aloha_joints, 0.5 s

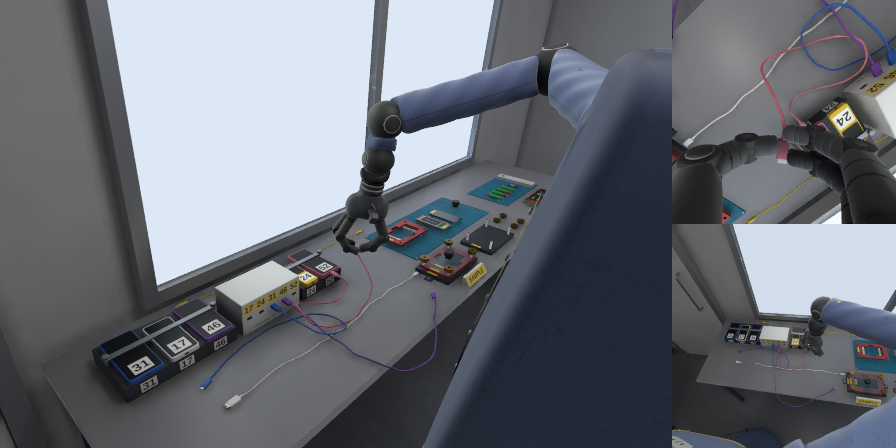R joints 106 61 -118 121 -67 -6 100, 659 -368 136, 14 5 -99, 68 73 13, 5, tips 0 -17 159, 15 7 161, -15 14 160. Torso joints 743. Base. Camera 39 439 707, 59 -68 -44, -74 -67 4
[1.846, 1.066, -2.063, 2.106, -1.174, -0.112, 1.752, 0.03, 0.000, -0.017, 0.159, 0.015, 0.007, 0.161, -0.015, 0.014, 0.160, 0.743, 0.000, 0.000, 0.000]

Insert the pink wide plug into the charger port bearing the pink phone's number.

[1.841, 0.893, -2.061, 2.118, -1.185, -0.084, 1.583, 0.00, 0.000, -0.011, 0.156, 0.015, 0.002, 0.158, -0.015, 0.011, 0.158, 0.742, 0.000, 0.000, 0.000]
